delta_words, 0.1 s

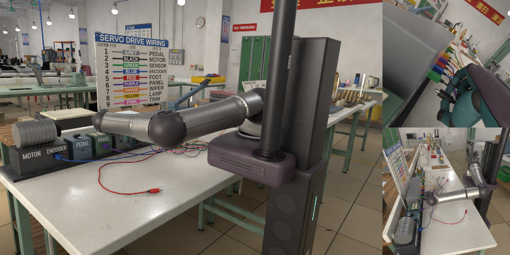R -218 358 1093, 16 90 42, 53 -43 73, 3, tips 18 34 106, 18 57 108, 6 46 62, -10 43 55, -22 42 50. Base. Camera 403, 1 25 97, 100 -4 0

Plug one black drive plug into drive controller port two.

R left 17 down 3 away 16 ccw 2 tipright 1 close 3t501510496i502489494m500500500r499500500l501500500
